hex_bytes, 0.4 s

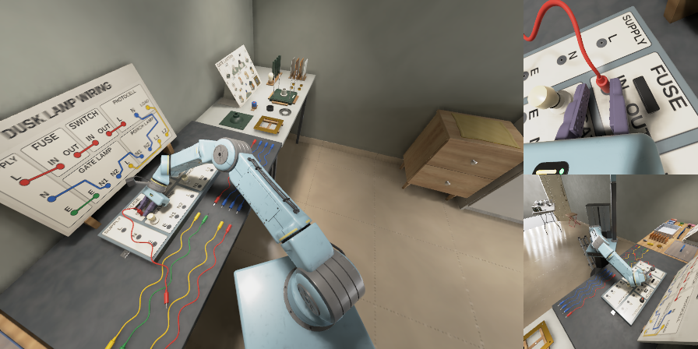R -461 629 362, -50 45 -73, -83 0 56, 27. Base. Camera 678, 0 76 65, 100 0 0

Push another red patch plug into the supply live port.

90673C6009207A176D9E8800800800
